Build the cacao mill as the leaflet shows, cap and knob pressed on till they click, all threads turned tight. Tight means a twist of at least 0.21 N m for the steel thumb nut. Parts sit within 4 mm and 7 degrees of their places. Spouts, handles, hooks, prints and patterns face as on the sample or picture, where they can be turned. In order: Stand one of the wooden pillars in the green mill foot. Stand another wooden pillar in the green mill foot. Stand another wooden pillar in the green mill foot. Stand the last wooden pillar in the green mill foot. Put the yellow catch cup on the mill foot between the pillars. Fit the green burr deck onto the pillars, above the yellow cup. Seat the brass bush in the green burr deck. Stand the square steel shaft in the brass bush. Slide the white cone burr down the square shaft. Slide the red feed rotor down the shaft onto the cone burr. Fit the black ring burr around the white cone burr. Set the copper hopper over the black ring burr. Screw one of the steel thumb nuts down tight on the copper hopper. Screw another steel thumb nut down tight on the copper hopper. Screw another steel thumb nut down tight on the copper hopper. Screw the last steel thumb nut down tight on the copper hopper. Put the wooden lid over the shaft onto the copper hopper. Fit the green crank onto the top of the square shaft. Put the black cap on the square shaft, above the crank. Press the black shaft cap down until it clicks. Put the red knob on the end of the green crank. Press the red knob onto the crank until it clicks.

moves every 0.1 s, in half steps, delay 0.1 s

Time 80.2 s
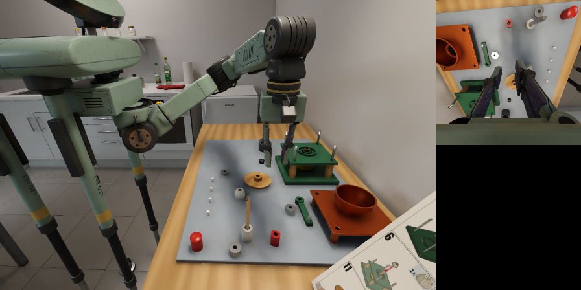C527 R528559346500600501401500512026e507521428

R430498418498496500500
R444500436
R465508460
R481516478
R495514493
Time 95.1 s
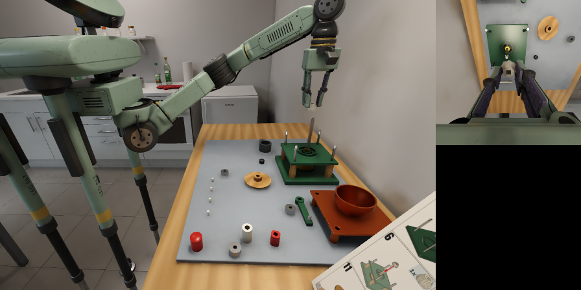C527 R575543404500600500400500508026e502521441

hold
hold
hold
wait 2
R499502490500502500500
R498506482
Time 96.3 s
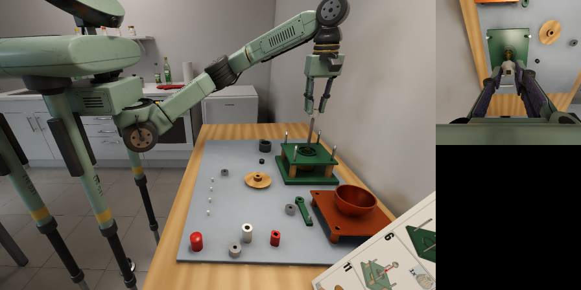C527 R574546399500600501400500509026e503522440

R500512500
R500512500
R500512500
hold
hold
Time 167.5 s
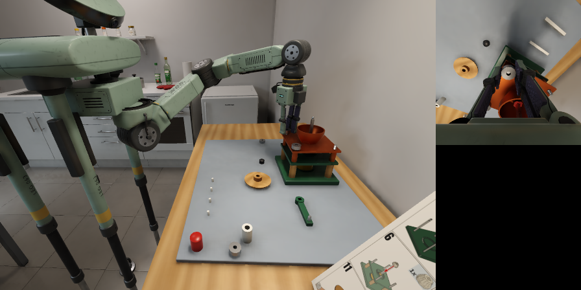C527 R560568414500600500589500545026e488525466

R500502500500598500500
R500502500500626500500
R500502500500626500500
R500502500500628500500
R500502500500630500500
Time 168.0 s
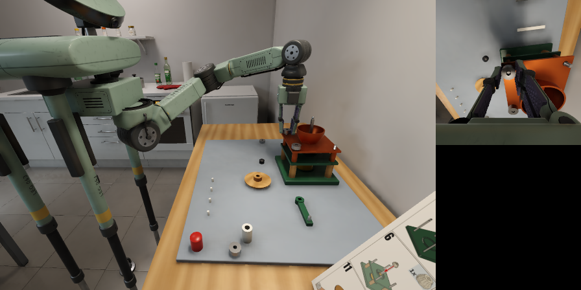C527 R560568414500600500587500451026e491532467

R500502500500630500500
R500502500500628500500e506508499
R500502500500628500500
R500502500500628500500e500498500
R500502500500628500500e500498500
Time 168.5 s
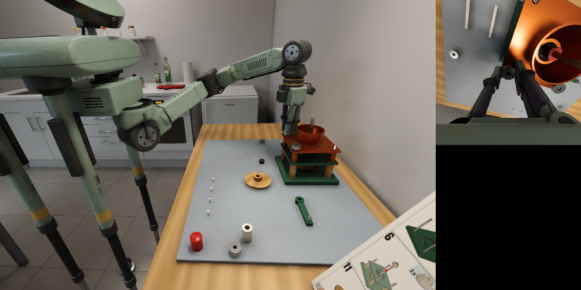C527 R561568414500600500505500400026e492535467

R500502500500626500500
R500502500500628502500e498500500
R500502500500628502500
R500502500500626500500e500502500
R500502500500624500500e496494500
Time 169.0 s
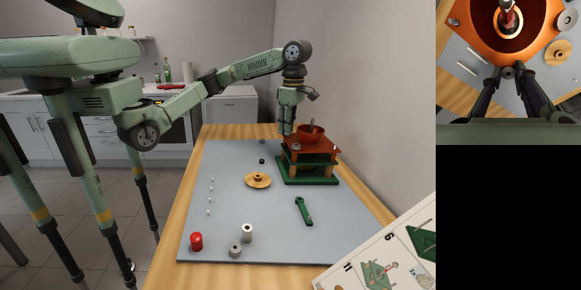C527 R561568414500600500412500453026e493535467

R500502500500624500500
R500502500500628500500e500504502
R500502502500628500500e498494500
R500502502500628500500
R500502502500628500500e500504502
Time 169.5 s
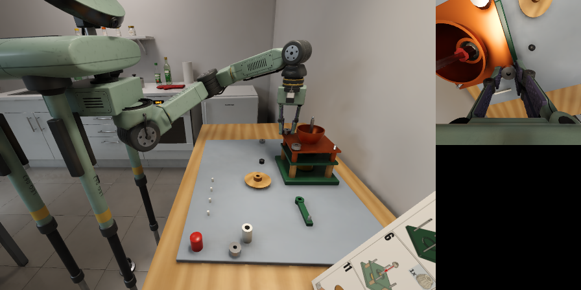C527 R560568414500600500419500558026e492534467

R500502500500618500510e498498500
R500502500500578500507
hold
R500502502500506500500
hold
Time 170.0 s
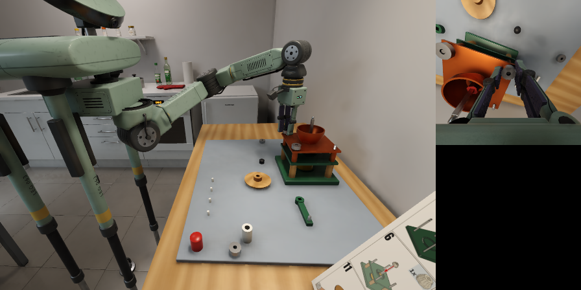C527 R560568414500600500473500596026e492534467

hold
hold
R500500498
R500500498500490500500
R502500498500450500500
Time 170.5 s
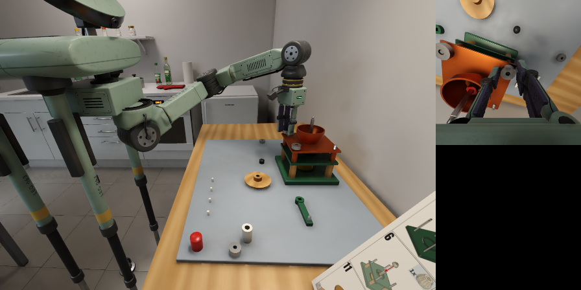C527 R560569414500600500471500596033e492535467

R500500500500406500500
R500498500500380500500
R500498500500374500500
R502500500500372500500
R500500500500372500500
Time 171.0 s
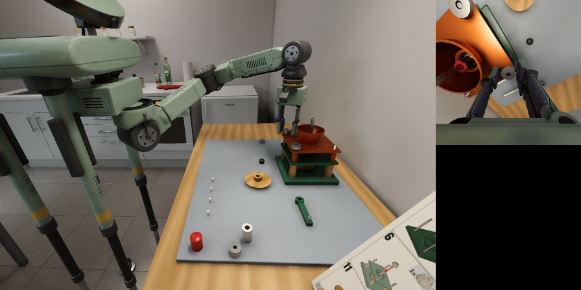C527 R560568414500600500409500541033e490528466

R500500500500372500500e494482497
R500500502500374500500
R500500502500374500500e500500500
R500500502500374500500e500500500
R500500500500374500500e502508502
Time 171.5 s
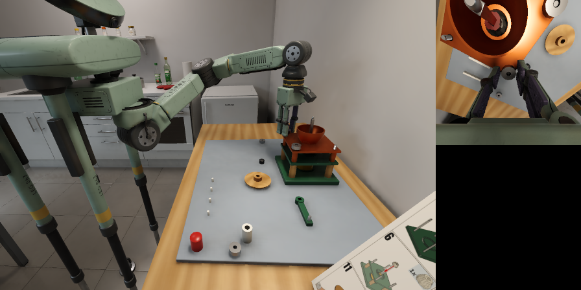C527 R560568414499600500424500435033e488526466

R500500500500374500500e500500500
R500500500500374500500e500500500
R500500500500372500500e500498500
R500500500500374500500e500502502
R500500500500370500500e500502502
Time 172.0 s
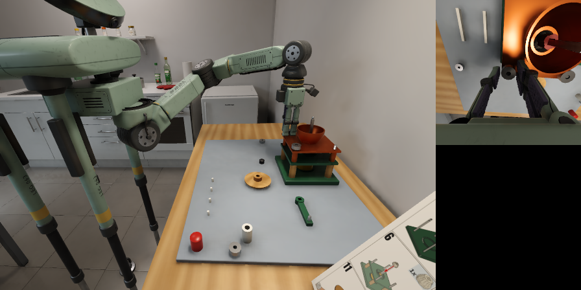C527 R560568414500600499524500403033e488526466

R500500500502374500500e498494498
R500500500500372500500e500500500
R498500500500372500500e498498500
R498500500500372500500e502506502
R500500500500374500500
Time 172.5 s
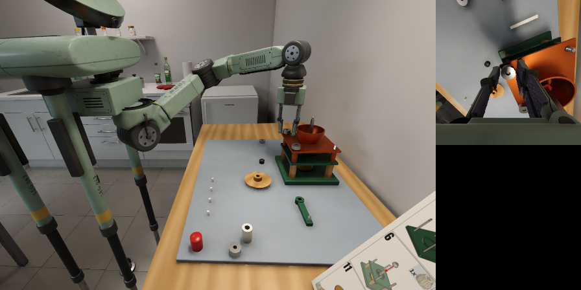C527 R560568415500600500598500479033e488525466

R500500498500382500484
R500500500500424500500
R500500500500468500500
hold
R500500500500500500500
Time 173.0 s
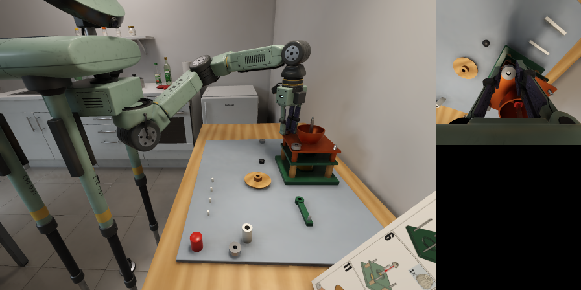C527 R560568414500600500589500545026e487522465

hold
hold
hold
R500500502500550500500
R500500502500598500500e515534510
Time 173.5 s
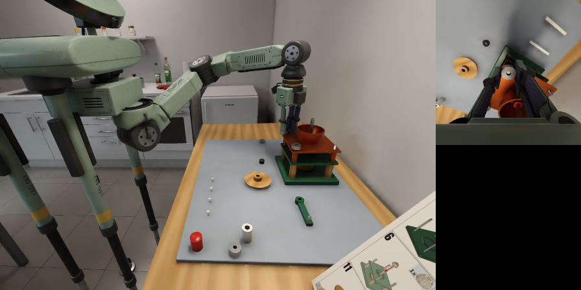C527 R560568414500600500593500536026e487523465

R500500502500626500500
R500500502500624500500
R500500502500630500500
R500500502500628500500
R500500502500628500500
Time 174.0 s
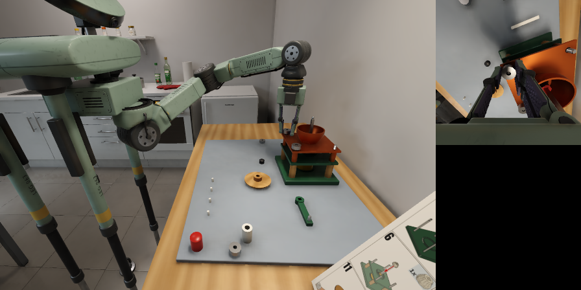C527 R560568414500600500580500440026e491532467

R500500502500626500500
R500500502500626500500e504508500
R500502500500626500500
R500502500500626500500e504506500
R500502500500628500500e500494498
